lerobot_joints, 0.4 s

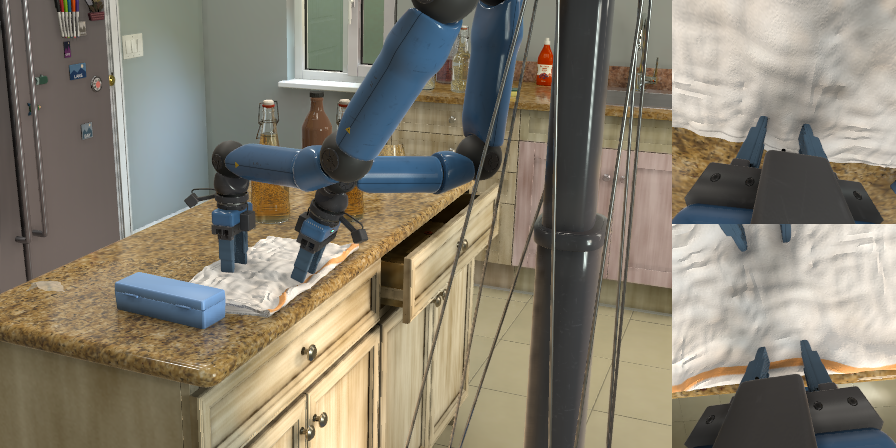R joints -46 -2 98 -15 -82 47, 400 29 932, 35 -1 -94, -2 -100 0, 46. L joints -22 28 59 0 -87 -160, 561 25 928, -1 0 -100, 3 100 0, 46. Torso joints 845. Base. Camera -286 1694 1579, 33 -90 -29, -94 -35 0
{"right_j1.pos": -45.6, "right_j2.pos": -1.7, "right_j3.pos": 97.6, "right_j4.pos": -14.9, "right_j5.pos": -81.9, "right_j6.pos": 47.2, "right_grip.pos": 49, "left_j1.pos": -21.5, "left_j2.pos": 28.1, "left_j3.pos": 58.6, "left_j4.pos": 0.1, "left_j5.pos": -87.0, "left_j6.pos": -160.0, "left_grip.pos": 49, "t1.pos": 845.1, "forward.pos": 0.0, "left.pos": 0.0, "turn_left.pos": 0.0}

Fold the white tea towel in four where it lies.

{"right_j1.pos": -45.3, "right_j2.pos": -1.5, "right_j3.pos": 96.7, "right_j4.pos": -14.7, "right_j5.pos": -81.5, "right_j6.pos": 47.0, "right_grip.pos": 39, "left_j1.pos": -21.5, "left_j2.pos": 28.4, "left_j3.pos": 57.4, "left_j4.pos": 0.1, "left_j5.pos": -86.0, "left_j6.pos": -160.0, "left_grip.pos": 39, "t1.pos": 844.6, "forward.pos": -0.1, "left.pos": 0.0, "turn_left.pos": 0.0}
